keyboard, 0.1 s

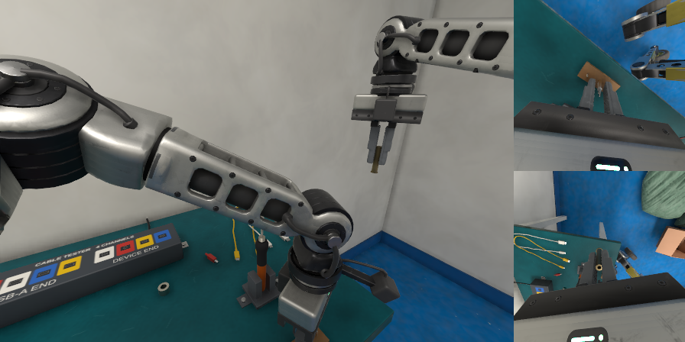R 243 123 416, 0 100 0, 82 0 -57, 10. L 76 354 225, 0 100 0, -56 0 -83, 17. Base. Camera 386, 0 34 94, 100 0 0

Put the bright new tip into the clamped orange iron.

R> x9 L> x17
